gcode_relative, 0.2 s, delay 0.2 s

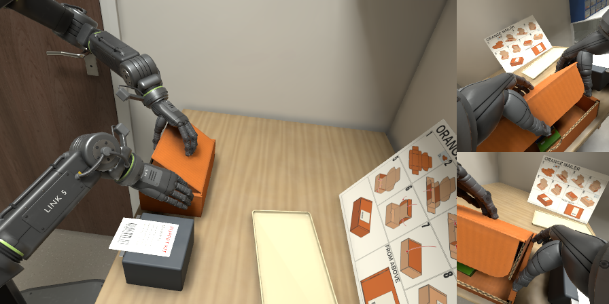R 411 -33 929, 17 39 -90, 93 -37 2, 81, tips 14 -9 102, 17 82 106, 3 89 106, -10 90 102, -24 88 86. L 430 73 965, -6 -33 -94, -85 51 -12, 76, tips 12 5 104, 18 -83 105, 4 -84 105, -10 -83 102, -23 -83 88. Base. Camera 394 -565 1442, 21 77 -60, 97 -21 7

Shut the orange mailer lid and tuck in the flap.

T1 G91 G1 X-0.4 Y0.1 Z0.2 A0.0 B0.0 C0.0 S67.3
T2 G91 G1 X-0.5 Y0.1 Z-0.7 A0.0 B0.0 C0.0 S61.6
T2 M100 (middle) -0.9 0.1 -0.3
